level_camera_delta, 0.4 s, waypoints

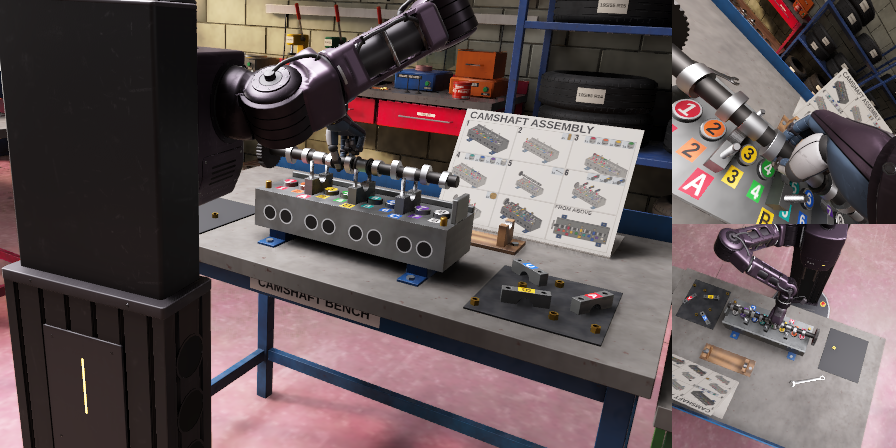R 26 279 1248, 6 100 -4, 56 0 83, 6, tips 13 32 103, 21 51 105, 6 51 105, -8 34 48, -18 34 44. Base. Camera 445, 2 31 95, 100 -5 0

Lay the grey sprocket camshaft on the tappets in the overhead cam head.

R499500500500500500494t503519492i497489496m499490494r500500500l500500500 B500500500
